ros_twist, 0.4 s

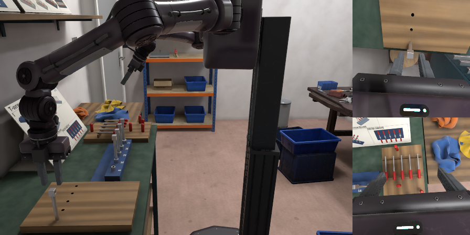R 544 -232 275, 56 10 -82, 18 -98 0, 110. L 512 494 152, -1 0 -100, -98 -17 1, 30. Base. Camera 71 1086 568, 15 -93 -34, -99 -16 -1

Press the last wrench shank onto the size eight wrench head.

right_twist: {linear: {x: 0.000, y: 0.001, z: 0.000}, angular: {x: 0.00, y: 0.00, z: 0.00}}
right_gripper: {position: 0.110}
left_twist: {linear: {x: 0.002, y: 0.019, z: -0.009}, angular: {x: 0.00, y: 0.00, z: 0.00}}
left_gripper: {position: 0.030}
cmd_vel: {linear: {x: 0.000, y: 0.000}, angular: {z: 0.000}}
